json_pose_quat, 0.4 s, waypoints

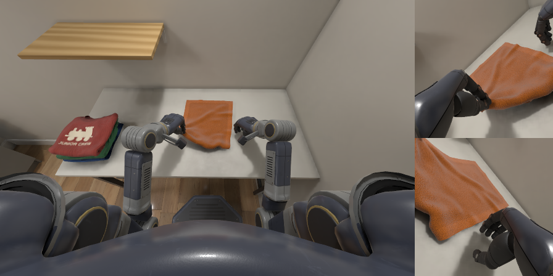R 433 -154 34, 4 2 -100, 92 40 5, 36, tips 15 21 124, 21 72 125, 4 72 125, -12 72 122, -28 75 109. L 421 107 82, 18 -13 -98, -93 31 -21, 0, tips 11 -44 125, 20 -47 125, 4 -59 127, -13 -48 122, -27 -49 109. Base. Head 0 60. Camera 99 0 585, 50 0 -87, 0 -100 0
{"right": {"position": [0.433, -0.154, 0.034], "rotation": [0.012, 0.549, 0.835, 0.020], "gripper": 0.036, "thumb": [0.015, 0.021, 0.124], "index": [0.021, 0.072, 0.125], "middle": [0.004, 0.072, 0.125], "ring": [-0.012, 0.072, 0.122], "little": [-0.028, 0.075, 0.109]}, "left": {"position": [0.421, 0.107, 0.082], "rotation": [0.035, -0.578, 0.809, -0.103], "gripper": 0.000, "thumb": [0.011, -0.044, 0.125], "index": [0.020, -0.047, 0.125], "middle": [0.004, -0.059, 0.127], "ring": [-0.013, -0.048, 0.122], "little": [-0.027, -0.049, 0.109]}, "base": [0.000, 0.000, 0.000], "head": [-0.001, 1.046]}

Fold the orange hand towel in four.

{"right": {"position": [0.422, -0.137, 0.046], "rotation": [0.013, 0.526, 0.850, 0.022], "gripper": 0.035, "thumb": [0.015, 0.022, 0.124]}, "left": {"position": [0.421, 0.106, 0.082], "thumb": [0.019, -0.075, 0.111], "index": [0.019, -0.032, 0.117], "middle": [0.005, -0.046, 0.121], "ring": [-0.013, -0.048, 0.121]}, "head": [-0.003, 1.044]}
